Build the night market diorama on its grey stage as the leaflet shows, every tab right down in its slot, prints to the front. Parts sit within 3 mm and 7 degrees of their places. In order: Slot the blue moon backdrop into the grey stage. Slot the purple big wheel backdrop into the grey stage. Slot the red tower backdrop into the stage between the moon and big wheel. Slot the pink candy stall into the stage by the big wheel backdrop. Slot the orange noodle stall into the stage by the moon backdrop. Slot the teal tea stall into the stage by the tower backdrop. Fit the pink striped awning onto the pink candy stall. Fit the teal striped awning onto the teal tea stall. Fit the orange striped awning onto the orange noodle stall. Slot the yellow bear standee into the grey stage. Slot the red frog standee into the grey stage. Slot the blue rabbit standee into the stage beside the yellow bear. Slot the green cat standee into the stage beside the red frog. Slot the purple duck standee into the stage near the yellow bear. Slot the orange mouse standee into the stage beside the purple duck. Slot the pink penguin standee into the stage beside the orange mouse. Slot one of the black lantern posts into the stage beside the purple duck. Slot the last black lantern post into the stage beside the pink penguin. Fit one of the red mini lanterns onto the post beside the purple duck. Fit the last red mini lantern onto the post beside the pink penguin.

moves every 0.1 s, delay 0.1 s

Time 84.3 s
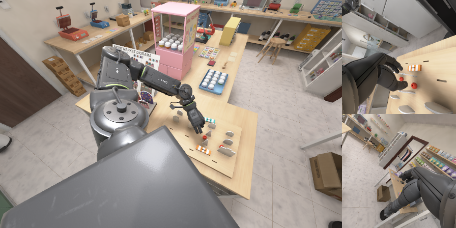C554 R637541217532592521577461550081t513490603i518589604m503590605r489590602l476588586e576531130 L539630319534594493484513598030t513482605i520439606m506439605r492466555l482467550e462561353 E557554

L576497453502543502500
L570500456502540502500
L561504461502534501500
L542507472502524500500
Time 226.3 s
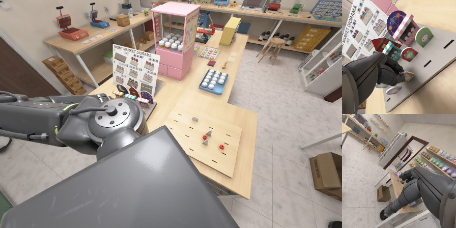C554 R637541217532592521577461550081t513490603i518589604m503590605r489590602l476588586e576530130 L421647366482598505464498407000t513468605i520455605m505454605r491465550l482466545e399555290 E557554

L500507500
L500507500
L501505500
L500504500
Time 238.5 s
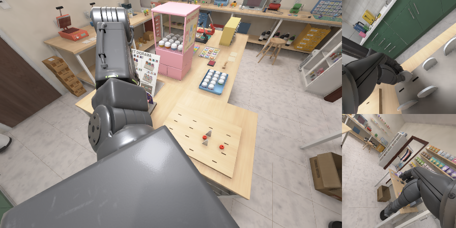C554 R637541217532592521577461550081t513490603i518589604m503590605r489590602l476588586e575531130 L436643359506600500539498592000t513467605i520453606m506455606r492465550l482466545e457532351 E557554

L497507501
L499504500
hold
hold
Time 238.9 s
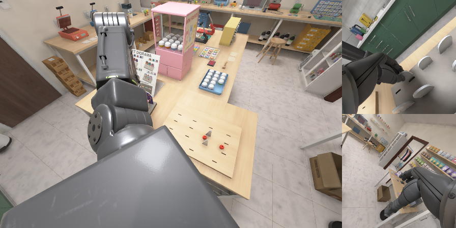C554 R637541217532592521577461550081t513490603i518589604m503590605r489590602l476588586e575531130 L435645360505600500541498591000t513467605i520453606m506455606r492465550l482466545e457534351 E557554

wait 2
L499501499501503501500
L500502498502505501500
L500503498503506502500
L500503498503506502500
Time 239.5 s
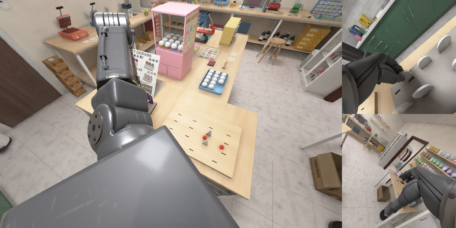C554 R637541217532592521577461550081t513490603i518589604m503590605r489590602l476588586e575531130 L435645360504600501544497590000t513467605i520453606m506455606r492465550l482466545e458534351 E557554

hold
hold
hold
hold
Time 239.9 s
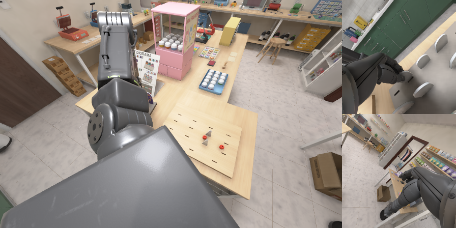C554 R637541217532592521577461550081t513490603i518589604m503590605r489590602l476588586e575531130 L435646360503600503548496588000t513467605i520453606m506455606r492465550l482466545e459534351 E557554

L499500500500501500500
L499501501
L499503500500501499500
L499504500
L499505499
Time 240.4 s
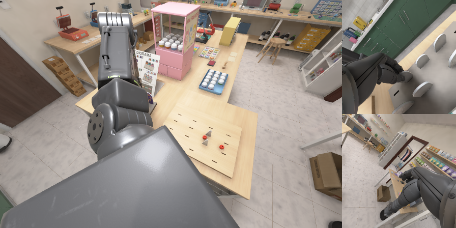C554 R637541217532592521577461550081t513490603i518589604m503590605r489590602l476588586e575531130 L435647360503600503549496587000t513467605i520453606m506455606r492465550l482466545e459534352 E557554

L499506499
L499506499
L499506499
L500505499
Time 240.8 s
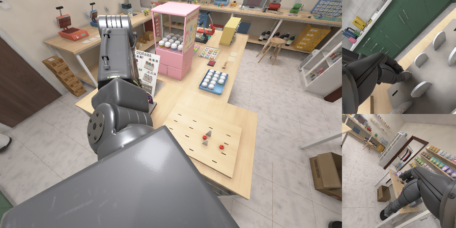C554 R637541217532592521577461550081t513490603i518589604m503590605r489590602l476588586e575531130 L435649360504600503549496587000t513467605i520453606m506455606r492465550l482466545e458536352 E557554

L500504499e496504500
L500503500e495502499
Le496501499
hold
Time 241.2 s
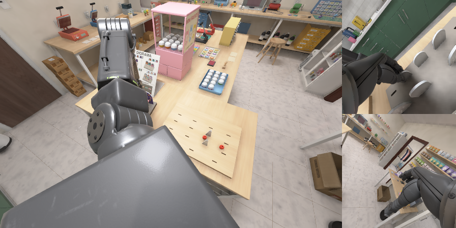C554 R637541217532592521577461550081t513490603i518589604m503590605r489590602l476588586e575531130 L435650360504600503549496587000t513467605i520453606m506455606r492465550l482466545e457537352 E557554

L499501499
hold
hold
hold
L499500499502500500500t500496499i500502500m500502499
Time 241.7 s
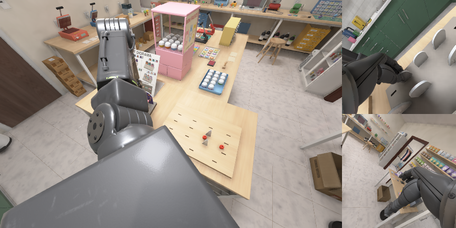C554 R637541217532592521577461550081t513490603i518589604m503590605r489590602l476588586e575531130 L435650360504600503549496587000t513467605i520453606m506455605r492465550l482466545e457537352 E557554

L499500499503500499500t501500500i500500501m500501500
L499499499505500498500t500501500i500499500m500499500
L499499499506500498500t500501500i500498500m500498500
L499498498506500498500t499502500i500497500m500497500
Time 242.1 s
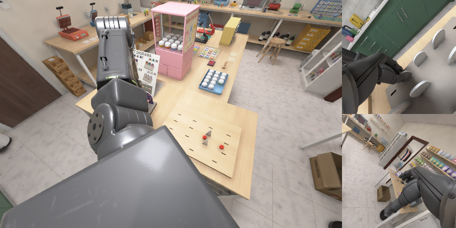C554 R637541217532592521577461550081t513490603i518589604m503590605r489590602l476588586e575531130 L435650360505600507549491587003t513469606i520452606m506454606r492465550l482466545e457536351 E557554

L499495498505500498500t500503500i500497500m500497500
L499487498t500508499i500492499m500492500r500500502l500500501
L500478499502500499500t500512499i500488499m500488500r500501503l500500502
L501473498501500498500t500511499m500489500r500502503l500500503
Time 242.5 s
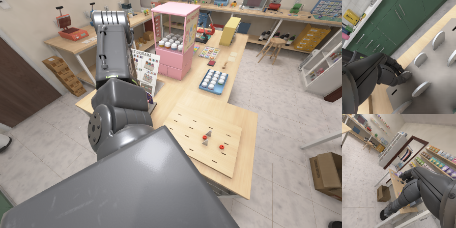C554 R637541217532592521577461550081t513490603i518589604m503590605r489590602l476588586e575531130 L435647360507599512549486586017t513475605i520444605m506446606r492466551l482466546e457531350 E557554

L504471496501499495500i500495500r500501503
L515471491502497487500
L528472485504495478500i500501500l500500501
L546480480508493470500r500499501
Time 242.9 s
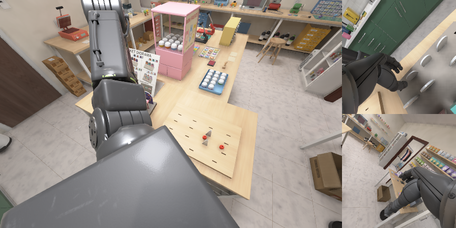C554 R637541217532592521577462550081t513490603i518589604m503590605r489590602l476588586e575531129 L440637358518597515544479587030t513482605i520439605m506439606r492467554l482466548e454521346 E557554

L560491478512492465500
L573501478516491464500l501501502
L581508480518490466500r500500501
L586511481518488470500l501500501
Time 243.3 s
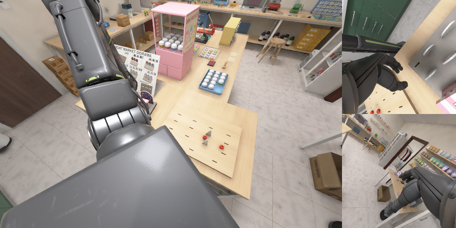C554 R637541217532592521577461550081t513490603i518589604m503590605r489590602l476588586e576530130 L462636352550580533523452585030t513482605i520439605m506439606r492466555l482467550e440517338 E557554

L589511481517486473500
L590509480514485477500
L591506479511485481500
L592502478508485485500l500501500
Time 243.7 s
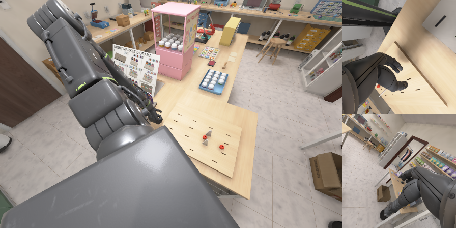C554 R637541217532592521577461550081t513490603i518589604m503590605r489590602l476588586e576530130 L491639347561558554495435576030t513482605i520439605m506439606r492466556l482467550e430532337 E557554

L592499478506486489500
L592495479505488496500
L589492481503492505500
L579488485500500518500e550573520
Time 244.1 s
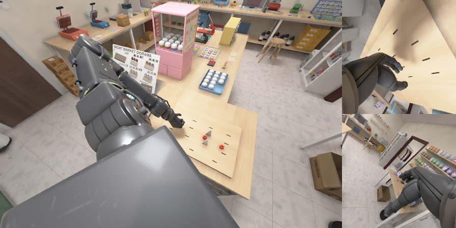C554 R637541217532592521577461550081t513490603i518589604m503590605r489590602l476588586e575530130 L521638342556550566480431570030t513482605i520439605m506439606r492466556l482468550e436555345 E557554

L566484488496508529500e563562518
L550480487490516534500
L537480484483520535500
L528482480477521533500e567511512
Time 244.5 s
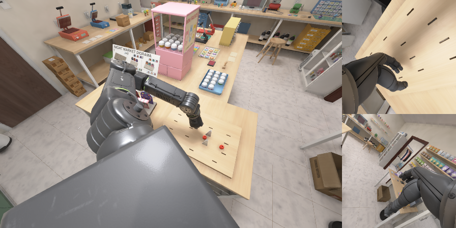C554 R637541217532592521577461550081t513490603i518589604m503590605r489590602l476588586e575531130 L538634338543571556511435575030t513482605i520439605m506439606r492466556l482468550e456572350 E557554

L525485477472519530500e569500510
L528491474470516528500e575487508
Re502502501 L531498474470512526500e581476504
L531505481477506522500e576476498
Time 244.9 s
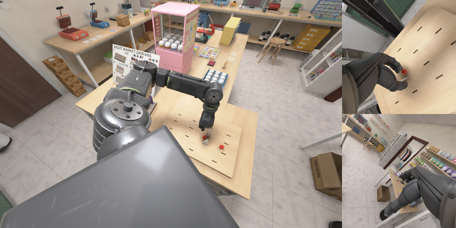C554 R637541217532592521577461550081t513490603i518589604m503590605r489590602l476588586e575531130 L545632330526593526541465584030t513482605i520439605m506439606r492466556l482468550e472571353 E557554

L528508490485502518500e565480493
L521509497493499512500e546487492
L514507500498499507500e532493493
L508505501500499504500e519495495
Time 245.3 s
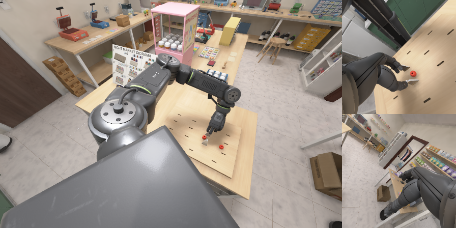C554 R637541217532592521577462550081t513490603i518589604m503590605r489590602l476588586e575532130 L554635326506599508548490587030t513482605i520439605m506439606r492466556l482468550e496564351 E557554

Le512495497
hold
hold
hold
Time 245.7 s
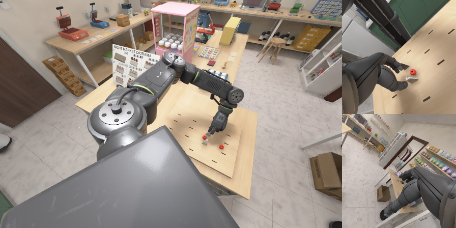C554 R637541217532592521577461550081t513490603i518589604m503590605r489590602l476588586e575532130 L555636326505600509548490587030t513482605i520439605m506439606r492466556l482468550e499563350 E557554

hold
L499505499t500497500i500503500m499504500
L499511500t500494500i500505500m499506500e504501498
L499520500i500505500m500506500e510503496
L499527500t500495500i500505500m500506500e512502495
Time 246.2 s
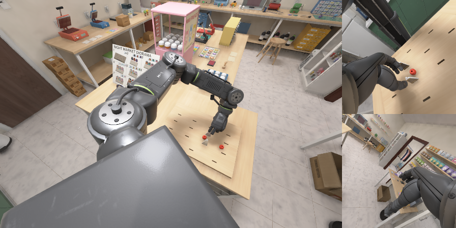C554 R637541217532592521577461550081t513490603i518589604m503590605r489590602l476588586e575532130 L555638326505600509548490587023t513479605i520443605m505443606r492466556l482468550e500563350 E557554

L499528500t500496500i500505500m500506500e514503494
L499525500t500496500i500505500m500506500e510504495
L498517500t500495500i500505500m500506500
L498510500t500495500i500506500m500506499
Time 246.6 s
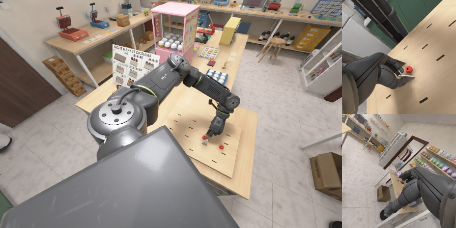C554 R637541217532592521577461550081t513490603i518589604m503590605r489590602l476588586e575532130 L555647326504600509548490587011t513474605i520449605m505450606r492466556l482468550e503565348 E557554

Lt500495500i500506500m500506499
Lt500495500i500506500m500505500
L499498500i500505500m500501500
L499496500t500495498i499502499m500501499r500500499
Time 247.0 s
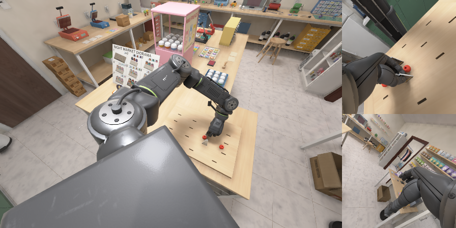C554 R637541217532592521577461550081t513490603i518589604m503590605r489590602l476588586e575532130 L555648326505600509548490587002t513470605i520455606m505456606r492466556l482468550e504565348 E557554

L499492500t500493497i499502498m500502498r500500497l500500498
L499489500t500492497i499503498m500505498
L499486500t501490498i500503499m499506498l501500498
L499484500r500500498l501500498e499487502
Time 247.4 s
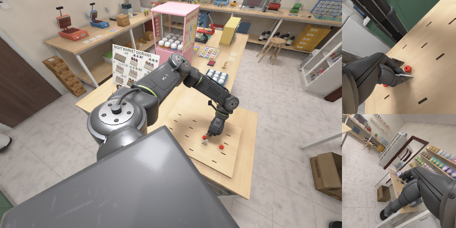C554 R637541217532592521577461550081t513490603i518589604m503590605r489590602l476588586e575532130 L555646326505600509548490587000t512470605i520457606m506456605r492466554l482467549e503564349 E557554

L499483499e500485502
L499484500e503484501
L499487500i499501499r500499498l500499499
L499490500
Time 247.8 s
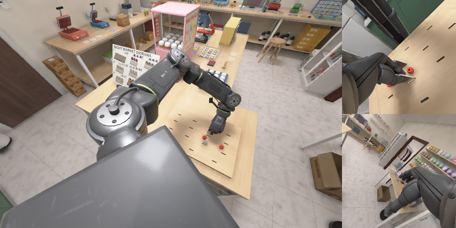C554 R637541217532592521577461550081t513490603i518589604m503590605r489590602l476588586e575532130 L555641326505599509548490587000t512470606i520458606m505457606r492466552l483467547e503559349 E557554

hold
L499496500
Lm500505498l500499499
hold
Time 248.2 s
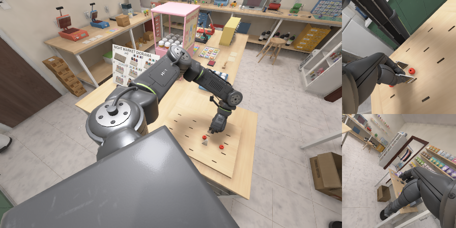C554 R637541217532592521577461550081t513490603i518589604m503590605r489590602l476588586e575532130 L555639326505600509548490587000t512470606i520457606m505457606r492466550l482466546e503558350 E557554

hold
L497494500500498500500
L494489501500496500500
L490486502500494500500
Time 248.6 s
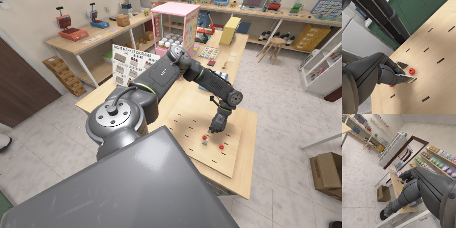C554 R637541217532592521577461550081t513490603i518589604m503590605r489590602l476588586e575532130 L555638326505600509547490588000t512470606i520457606m505457606r492465550l482466545e502557350 E557554

L484486504500491500500
L470488509500483500500
L453490514499474500500
L439491519499466500500e420492512
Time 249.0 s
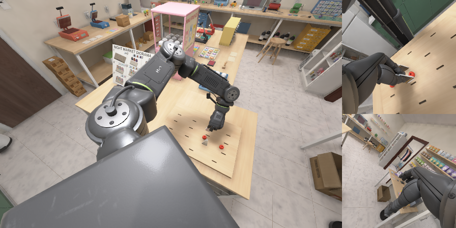C554 R637541217532592521577462550081t513490603i518589604m503590605r489590602l476588586e575532130 L549634328503599510535490593000t512470606i520457606m505457606r492465550l482466545e490555354 E557554

L430492522499462500500e406493505
L426493522499459500500
L425493522499458500500
L424494522499458500500
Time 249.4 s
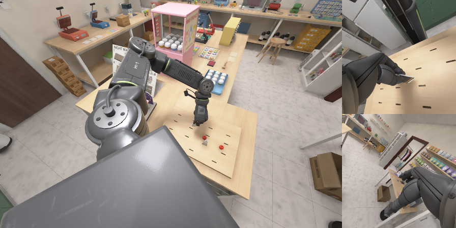C554 R637542217532592521577461550081t513490603i518589604m503590605r489590602l476588586e576532129 L527632335500600510493490599000t512470606i520457606m505457606r492465550l482466545e458553353 E557554

L424494522499458500500e401509457
L424493522498458500500e407510448
L425494521498458500500e415511439
L424494522499458500500e427510434
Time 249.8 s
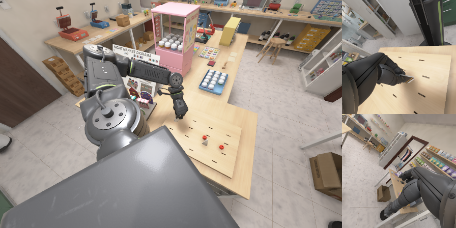C554 R637541217532592521577461550081t513490603i518589604m503590605r489590602l476588586e576532130 L503629343497600507448492585000t512470606i520457606m505457606r492465550l482466545e427556338 E557554

L424494523499458501500e437507431
L423494523499458501500e448504431
L423493523500458501500e459503434
L423494523500458500500
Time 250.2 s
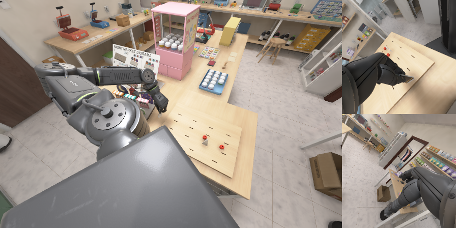C554 R637541217532592521577461550081t513490603i518589604m503590605r489590602l476588586e576531130 L479627351494600504415493552000t512470606i520457606m505457606r492465550l482466545e408558316 E557554

L423493523500458500500
L423493523500458500500
L423493523500458500500
L423493524500457500500
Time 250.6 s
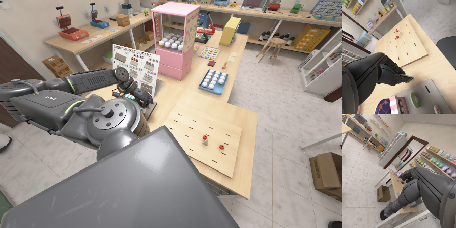C554 R637541217532592521577461550081t513490603i518589604m503590605r489590602l476588586e576531130 L454625358494600500400494508000t512470606i520457606m505457606r492465550l482466545e401558299 E557554

L423494524500457500500
L423493524500457500500t502490497i500501500m500506497
L423493524501458501500
L423494524501458501500
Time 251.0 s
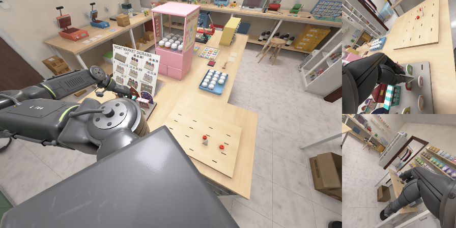C554 R637541217532592521577461550081t513490603i518589604m503590605r489590602l476588586e576531130 L429623365496600497408495461000t513469605i520456606m505457606r492465550l482466545e399557290 E557554

L424496524501458501500
L426502524501459500500
L429510523501460500500
L440523520501466501500
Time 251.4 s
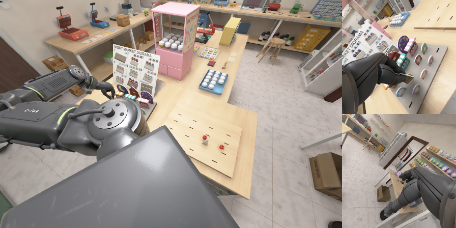C554 R637541217532592521577461550081t513490603i518589604m503590605r489590602l476588586e576531130 L405623373498600495436495423000t514469605i520455606m506457606r492465550l482466545e399558289 E557554

L453534516501472501500
L470540511501480502500
L483539507501486502500
L493533504501491502500
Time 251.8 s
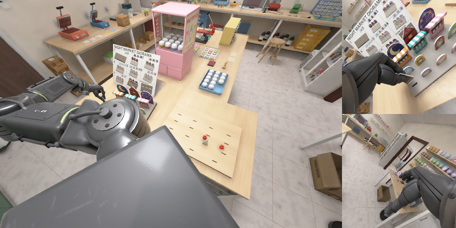C554 R637541217532592521577461550081t513490603i518589604m503590605r489590602l476588586e576531130 L391632377500600495460495408000t514469605i520455606m506457606r492465550l482466545e401563292 E557554

L498524502
L500515501500498501500
L500508501
hold
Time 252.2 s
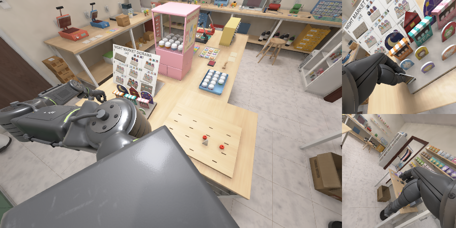C554 R637541217532592521577461550081t513490603i518589604m503590605r489590602l476588586e576531130 L389641378499600495467495406000t514469605i520455606m506457606r492465550l482466545e402568294 E557554

L501501500
hold
hold
hold
hold
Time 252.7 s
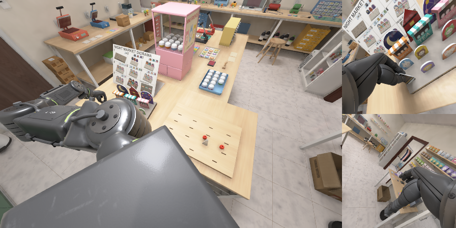C554 R637541217532592521577461550081t513490603i518589604m503590605r489590602l476588586e576531130 L389642378499600495467495406000t514469605i520455606m506457606r492465550l482466545e402568295 E557554

hold
L501500500
L502500500t499491497i499504499
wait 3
L500501500502504499500
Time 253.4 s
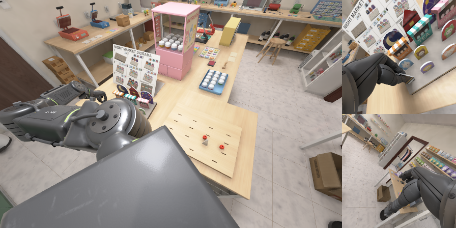C554 R637541217532592521577461550081t513490603i518589604m503590605r489590602l476588586e576531130 L390642378499600495467495406000t513469605i520456606m506457606r492465550l482466545e402568295 E557554

L500502501503509498500
L500503501504511498500
L500503500504511499500
L500502500503508499500
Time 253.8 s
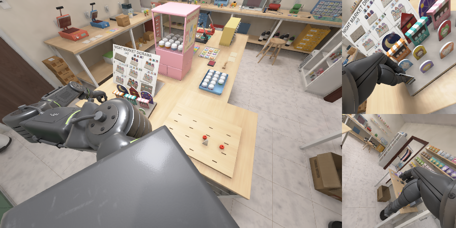C554 R637541217532592521577461550081t513490603i518589604m503590605r489590602l476588586e576531130 L390643378500600499458499409000t513469605i520456606m506457606r492465550l482466545e403573295 E557554

hold
hold
hold
hold
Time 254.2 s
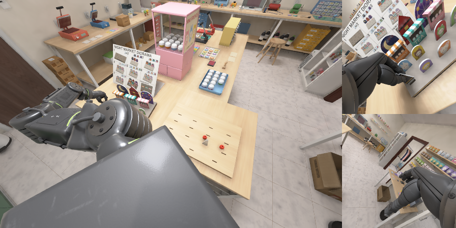C554 R637541217532592521577461550081t513490603i518589604m503590605r489590602l476588586e576531130 L390643378501600500454501411000t513469605i520456606m506457606r492465550l482466545e404574295 E557554

hold
L499500499500499501500
L499500499500498501500
L499501499500498501500
L500502499
L500503499
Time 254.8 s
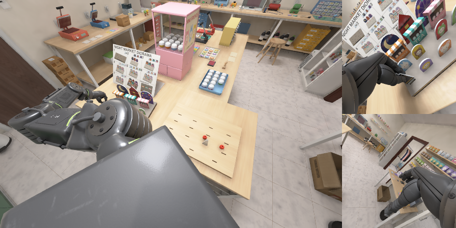C554 R637541217532592521577461550081t513490603i518589604m503590605r489590602l476588586e576531130 L389644378500600500456500410000t513469605i520456606m506457606r492465550l482466545e404574295 E557554

L500504500
L500505500
L500506500
L500506500
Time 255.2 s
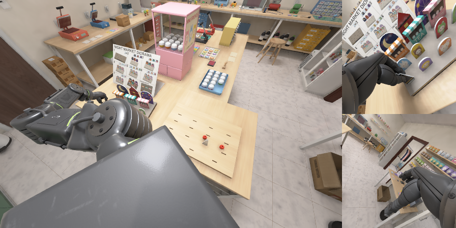C554 R637541217532592521577461550081t513490603i518589604m503590605r489590602l476588586e576531130 L389645378500600500456500410000t513469605i520456606m506457606r492465550l482466545e404575295 E557554

L500506500
L500505499
L501504499
L500503499
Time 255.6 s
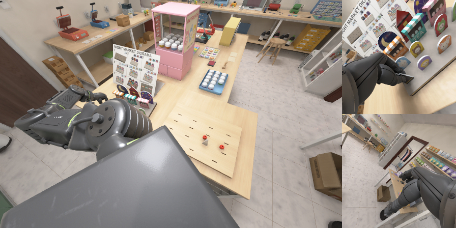C554 R637541217532592521577461550081t513490603i518589604m503590605r489590602l476588586e576531130 L389647378500600500456500410000t513469605i520456606m506457606r492465550l482466545e405576296 E557554

hold
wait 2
L500501500t501493498i500502499m499504498
L500500500t500498500i500501500m500501500
Lt500501500i500499500m500499500
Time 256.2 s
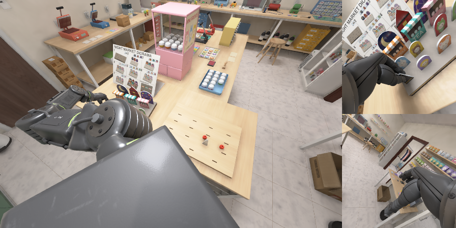C554 R637541217532592521577461550081t513490603i518589604m503590605r489590602l476588586e576531130 L389647378500600501456500410000t513469605i520456606m505457606r492465550l482466545e404576296 E557554

L500499500t500501500i500498501m500498500
L500498500t500501500i500496501m500498500
L500496500t500502500m500497500
L501488500t500505500i499493500m500493500r500500501l500500501
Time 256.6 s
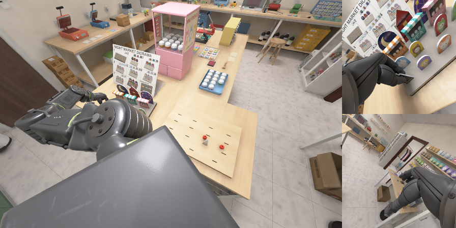C554 R637541217532592521577461550081t513490603i518589604m503590605r489590602l476588586e576531130 L389647378500600500456500410004t513471606i520454607m506455606r492465550l482466545e404576296 E557554

L501479499t500509499i499489499m500489499r500501502
L502469499500501500500t500511499i500487499m500486500r500502503e492477493
L504465498500503500500t500507499m500490500l500500501
L511469495500507500500r500500502l500500501
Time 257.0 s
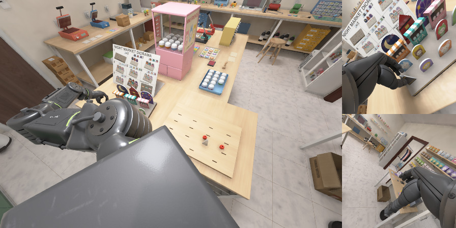C554 R637541217533592521577461550081t513490603i518589604m503590605r489590602l476588586e576531130 L390640378499600500456500410025t513481605i520442606m506443605r492467552l482466546e402570294 E557554

L521477491500513500500l501502503
L538486484500522500500r500499502l500501503
L554492478500531500500l500500501e496493486
L565496473500537500500l500500501e496485490
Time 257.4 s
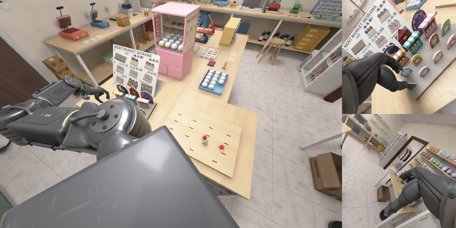C554 R637541217533592521577461550081t513490603i518589604m503590605r489590602l476588586e576531130 L395633376499600501445500417030t513482604i520439606m506439606r492467554l482467549e401567291 E557554

L571497470499541499500e496475500
L574499468499542499500e497469508
L575500467499543499500e499475511
L576500467499543499500
